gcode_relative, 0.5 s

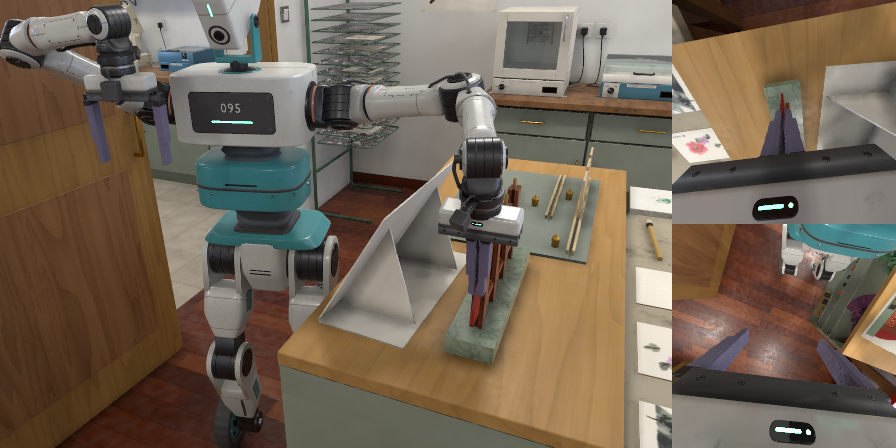R 346 -135 328, 0 0 -100, 0 100 0, 128. L 442 556 142, -18 5 -98, -25 -97 0, 5. Base. Camera 1314 494 663, -89 -20 -42, -20 98 -3

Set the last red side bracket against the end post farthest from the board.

T2 G91 G1 X-0.8 Y-0.3 Z-31.2 A-0.1 B0.4 C-0.5 S21.7
